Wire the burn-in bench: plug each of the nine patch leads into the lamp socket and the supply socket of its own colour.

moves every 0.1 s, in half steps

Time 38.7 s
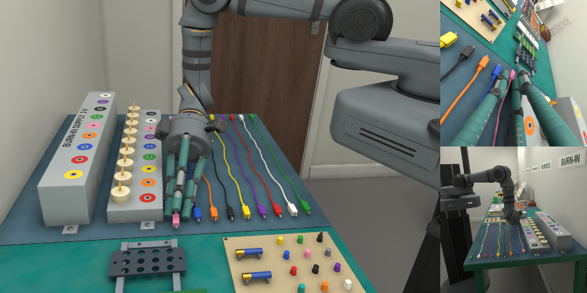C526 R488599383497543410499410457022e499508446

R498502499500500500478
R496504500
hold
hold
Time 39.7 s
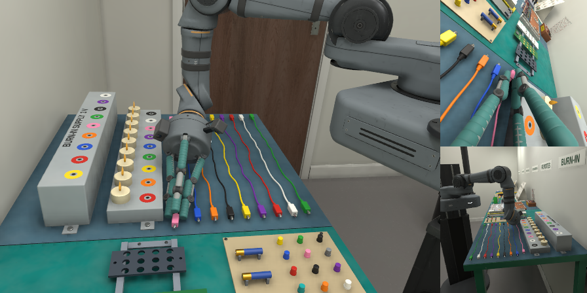C526 R488599383497543410499410457014e499509446

hold
hold
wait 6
R500464513510498498500
R498428530520496492500
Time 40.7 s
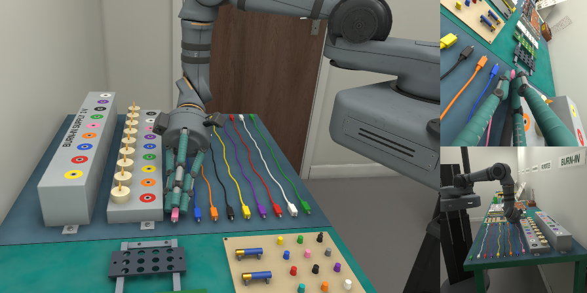C526 R487594385497547412498412453014e499505446

R495408547532492487500
R493406560539488487500
R488416570546488486500
R485430580550490486500
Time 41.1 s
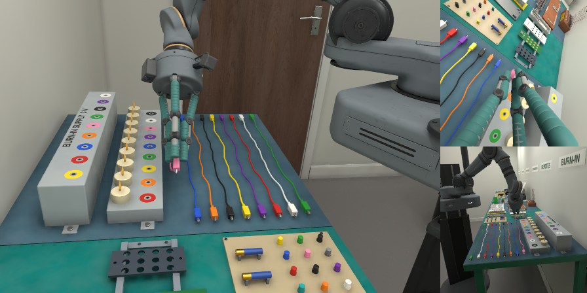C526 R485576399508571430495431428014e510477441

R482446585551490489500
R478458588550492490500
R477472592554494492500
R476482593555494495500
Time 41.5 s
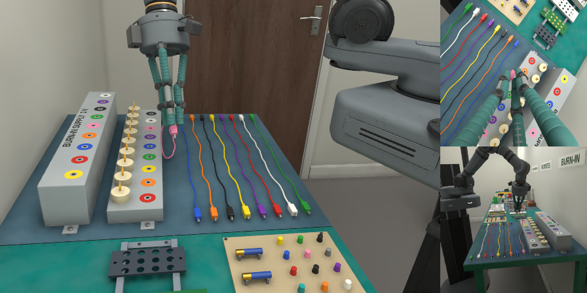C526 R481568418516591462496462407014e516467435

R476490593555494499500
R476496598555494502500
R474504601555494507500
R472510605554496508500
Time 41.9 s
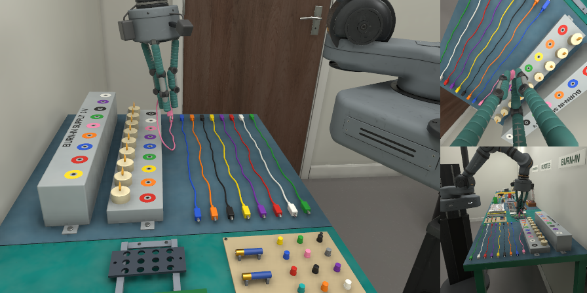C526 R476567439514599500500500400014e516465429

R465518608553496512500
R458528609553496515500
R453542597546494515500
R448554577537494515500
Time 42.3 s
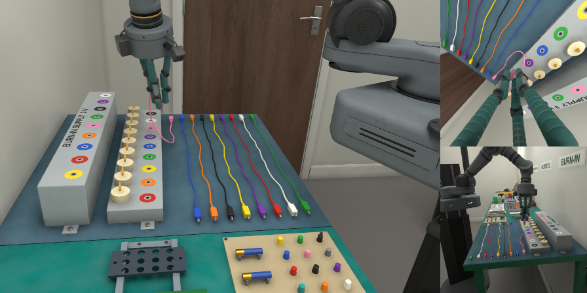C526 R467574460505594533501533406014e512469427

R455556546526496511500
R464550522516498508500
R479530505
hold
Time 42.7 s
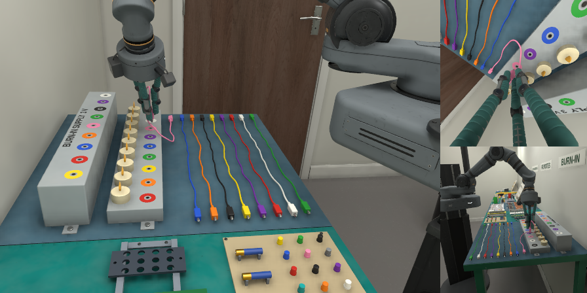C526 R461583464500590543500543410014e505477426

R498500499
hold
hold
hold
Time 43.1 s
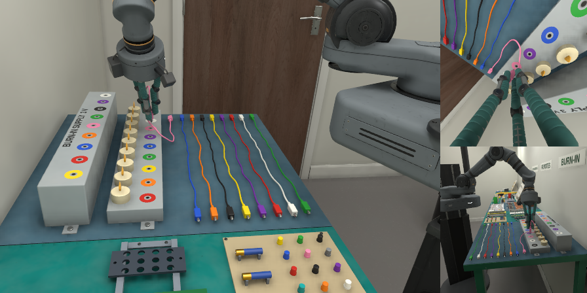C526 R461583464500591542501542409014e505477426

hold
hold
R499512502502500510500
R499524502501500519500
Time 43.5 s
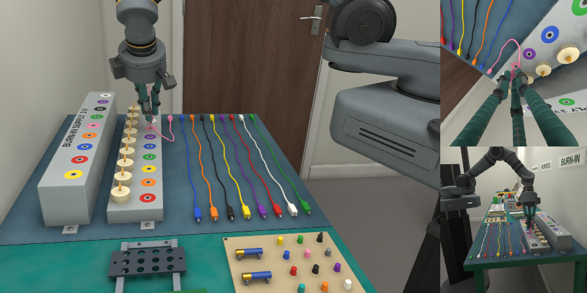C526 R460585464496590543498543410014e505477426

R502524501
R503520499500500504500
R500520500
R498522499
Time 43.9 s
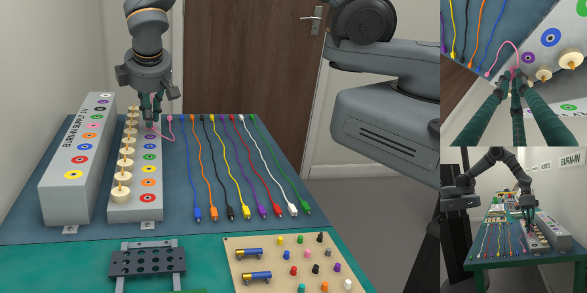C526 R461588464492590544497544410014e505477427

R498522499
R498526499
R497524501
R499520502
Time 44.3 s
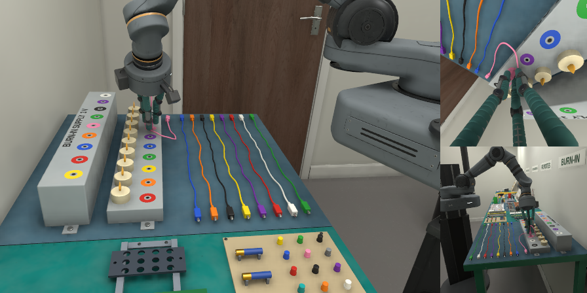C526 R461590464492589545496544410014e504479426

hold
hold
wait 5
R499508502
R499500502
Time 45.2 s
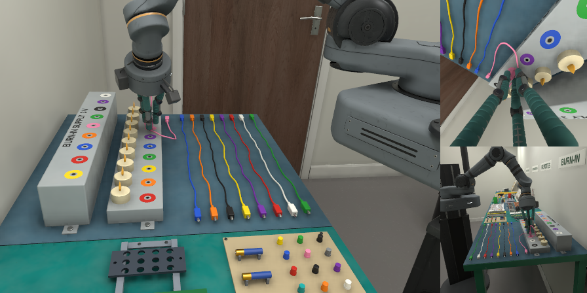C526 R461590464492589544497544410014e504479426

R499498502
hold
hold
hold
hold
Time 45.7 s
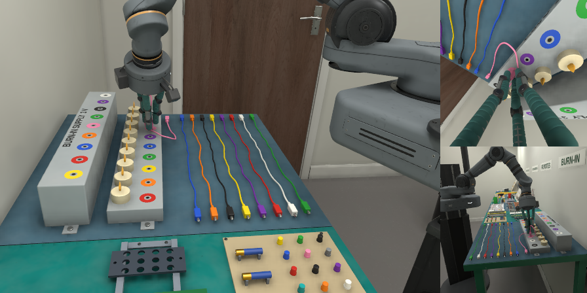C526 R461590464492590543497543410014e505478427

hold
hold
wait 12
R499498502499500502510
R499498502499500502507
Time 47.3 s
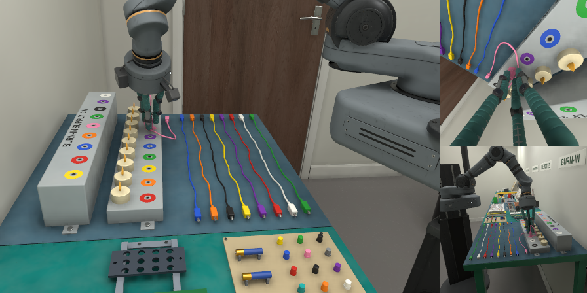C526 R461589464492590542497542409018e505478427

R500500500
hold
R500500496
R503472486
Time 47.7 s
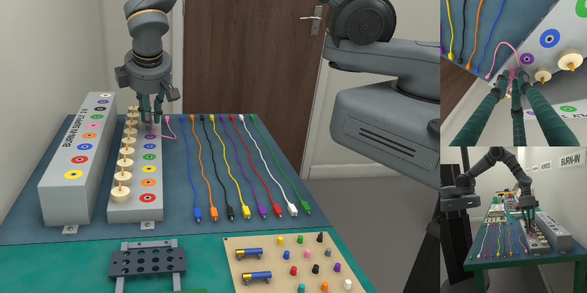C526 R461589464492590542497542409021e505478427

R507434470
R512406452490498497500
R517400441474498493500
R529420432460496490500
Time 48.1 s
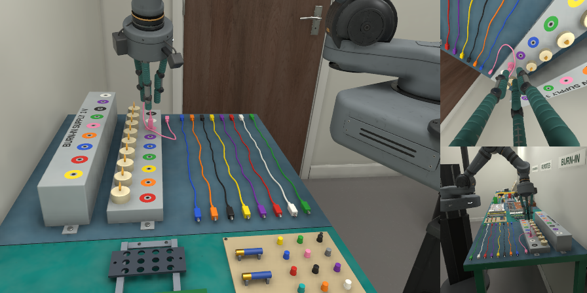C526 R463569453493595532499532405021e514466424

R542448420449494489500
R549470415445492489500
R548482417443492488500
R547492423443494488500
